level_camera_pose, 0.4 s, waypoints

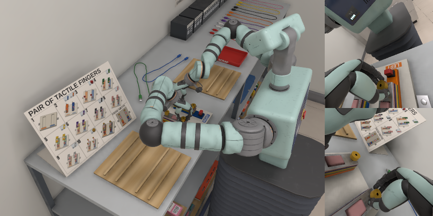R 84 930 1072, 0 100 0, -99 0 17, 20, tips 12 22 104, 18 55 106, 3 54 105. L 105 929 942, 0 100 -1, -100 0 -10, 20, tips 14 -24 104, 18 -56 105, 3 -56 105. Base. Camera 1847, 1 68 74, 100 -1 0
R521732518500600500401500517020t500500500i500500500m500500500 L526732486500600499400500490020t500500500i500500500m500500500 B500500500

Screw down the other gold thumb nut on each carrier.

R521733518501600501417501444026t500498500i500503500m500504500 L526732485500600499435499424024t500503500i500497500m500499500
